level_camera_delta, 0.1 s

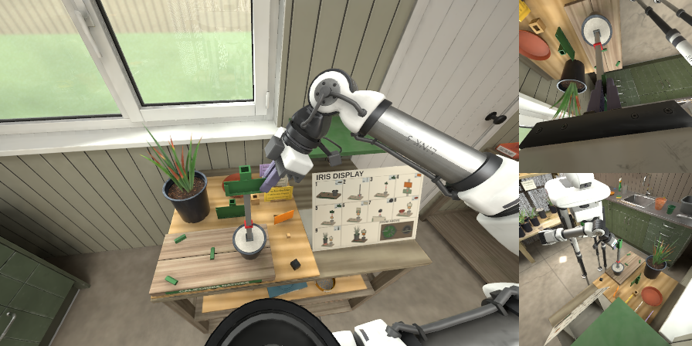R 13 300 293, -47 88 -5, 12 1 -99, 7. Base. Head 9 42. Camera 683, 0 67 74, 100 0 0

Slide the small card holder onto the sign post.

R500530500500500500493
